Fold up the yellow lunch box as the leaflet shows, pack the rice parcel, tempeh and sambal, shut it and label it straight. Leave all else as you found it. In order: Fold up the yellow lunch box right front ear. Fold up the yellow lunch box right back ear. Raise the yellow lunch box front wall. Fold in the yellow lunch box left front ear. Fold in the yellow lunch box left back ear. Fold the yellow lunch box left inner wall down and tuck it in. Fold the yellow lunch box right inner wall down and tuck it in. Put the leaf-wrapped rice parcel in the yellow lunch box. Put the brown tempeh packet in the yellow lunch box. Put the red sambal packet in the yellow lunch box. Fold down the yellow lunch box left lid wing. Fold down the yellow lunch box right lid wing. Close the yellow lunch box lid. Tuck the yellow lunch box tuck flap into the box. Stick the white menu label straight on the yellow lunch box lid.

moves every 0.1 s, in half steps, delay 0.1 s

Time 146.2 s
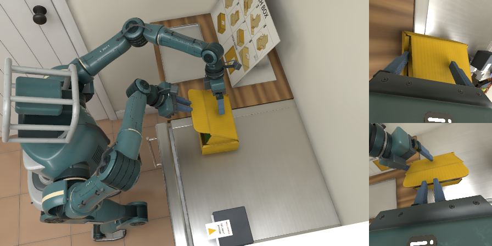C564 R494778394572569511515500401016e453716316 L522796406513590459511458410099e447755461

R497562500e512512514
R502568501e516516518
R516568502499498502500e519520521
R531566506500498503500
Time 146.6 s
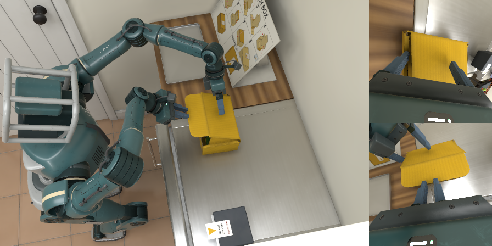C564 R492790394571569511515500401016e455719320 L522796406513590460510458410099e447755460

R542558508498500512500
R544546509497500520500
R541528507497500526500
R533516506496500527500
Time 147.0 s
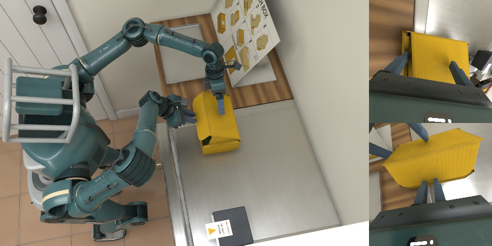C564 R500799395562578510515500401016e462726321 L522796406513591460510458410099e447755460

R522506505498498519500
R512504502
R507502501500500500500
hold
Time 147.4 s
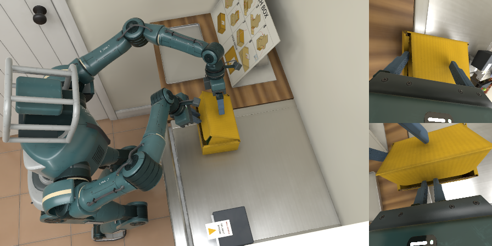C564 R502800395555583509516500401016e465728320 L522796406513591460510458410099e447755460

hold
hold
R504500501500500500514
R506498502500500497500 L496528499501500506500
R506494502501500496500 L497530498505500507500
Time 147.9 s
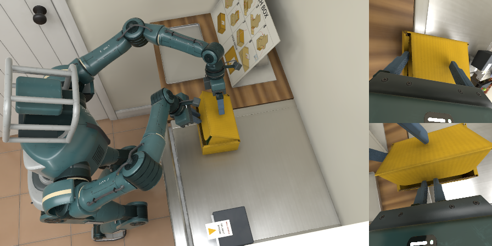C564 R502800395555583509516500401025e464728320 L522796406513591460510458410099e448754460

R507494501501500496500 L497532498508498506500
R507494501501502496500 L497532498511498506500
R504498501501502496500 L497532498511498506500
R502500501501500493500 L497532498511498506500e507498485
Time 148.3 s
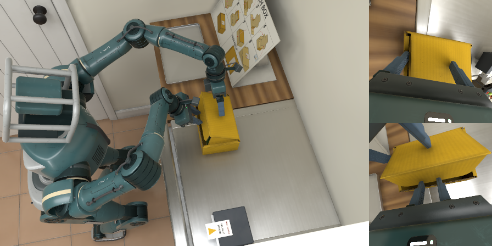C564 R503798395558581509515500401030e464728320 L522797406512594467511466407099e449753457

R500502500501500493500 L497532498509500507500e508500483
R500502500501500493500 L497532498511500506500e510502485
R500504500502500494500 L497532498511498506500e507504488
R498502499502500494500 L497530498511498506500e506502487
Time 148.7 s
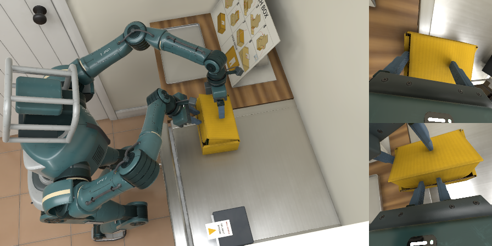C564 R502798395562578509515500401030e462726321 L522799406510597477512476404100e450751452

R487488487 L497530498512498504500
R477472474 L498530499513498500500
R477462446504506508500 L500530500512498497500
R485462419510516516500e485480406 L500530500512498497500
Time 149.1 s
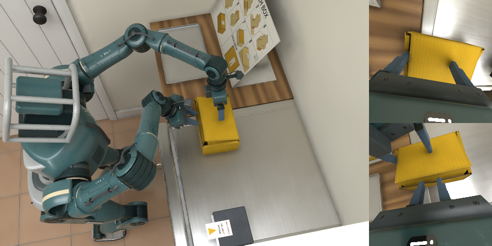C564 R498795391563577510515501401030e460722314 L522800405510599487513486402100e451749449

R497464398515522522500e485492384 L501530498514500498500
R506470390517524527500e487508372 L501530498514500496500
R510472385519526528500e484522369 L501530498515498494500
R510472388520526526500e478532377 L501530498515498494500
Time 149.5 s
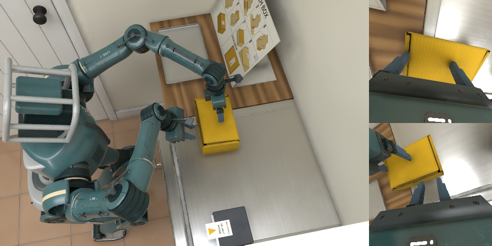C564 R497787369551585511498514401030e457723287 L522801405513599496512495401100e451747447

R510476391521526525500e471538382 L501530498515498494500
R512482392525528523500e464546387 L502530501512498494500
R511490393529528518500e456558391
R510500398533530511500e450570393
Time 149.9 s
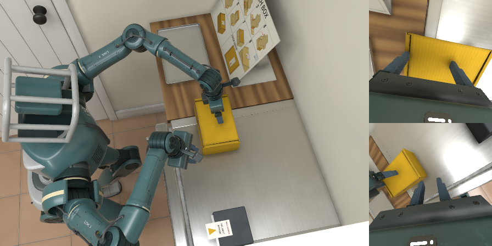C564 R499781349540590517478527406030e451730268 L521802405518598504512501401100e450745446

R509510402539534503500e441588394 L503530502506498502500
R509518405542534498500e436614398
R510522408545536495500e429634410
R511526406546536493500
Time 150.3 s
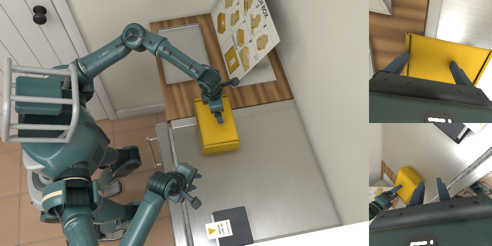C564 R500782327543584532457551425030e439750245 L521802405518598503512501401100e450746446

R512524405546538493500
R510524403546538493500
R511524406545536492500
R510528411542534492500e412618504
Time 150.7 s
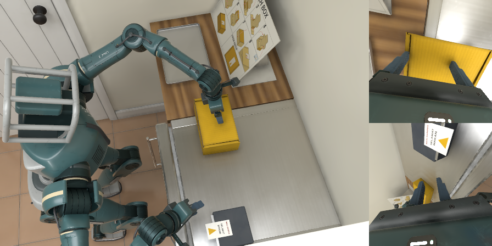C564 R501788305560565546444576466030e415786233 L521802405518598503512501401100e450746446

R511536438529524495500
R511542470514512498500
R509530492504504501500
hold
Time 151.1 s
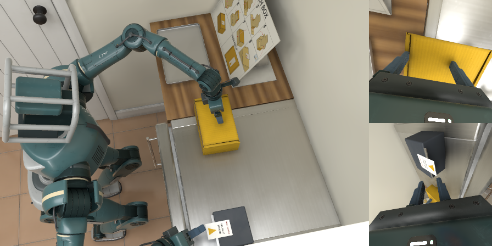C564 R503795293569554548444582489030e405798235 L521802405518598503512501401100e450746446

hold
R503504500
R504506498 L503526502
R510518497 L503512500503498500500
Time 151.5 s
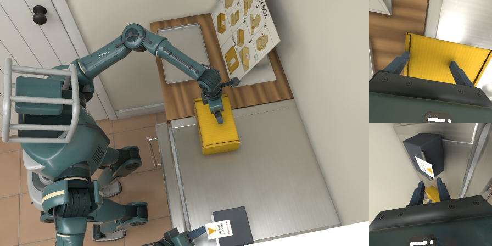C564 R503795293569554548444582489030e405798235 L521802405518598503512501401100e450746446

R517530498 L500494500498500499500
R526526500 L496480502491498498500
R532510502 L491470505484494498500
R530500504 L488468508481494498500
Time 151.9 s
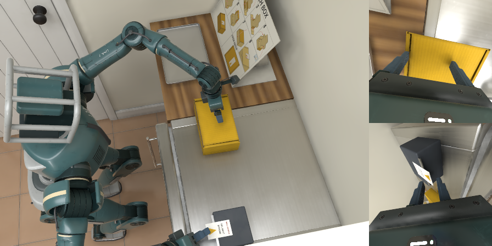C564 R507800293569554548443582489030e405797235 L521799405519598499513496401100e449745448

R525496504 L488474508481496498500e481490533
R513496503 L492484504488498498500
R504498501
hold
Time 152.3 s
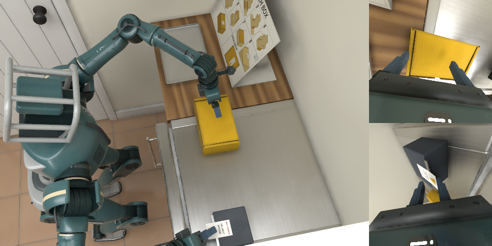C564 R512799294569554548443582489030e410792234 L518794406520597489516486402100e445744455

hold
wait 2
L500502500
R497500500
L500502500
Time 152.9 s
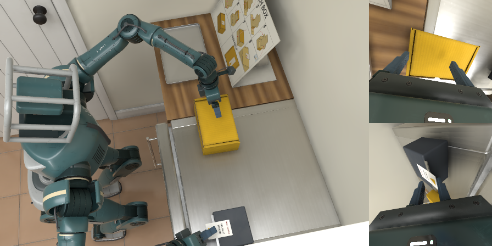C564 R511799294569554548443582489030e410792234 L519795406520597489516486402100e446744455

hold
hold
R500502500500500500470 L504494498496506499460
L508488496491512495460
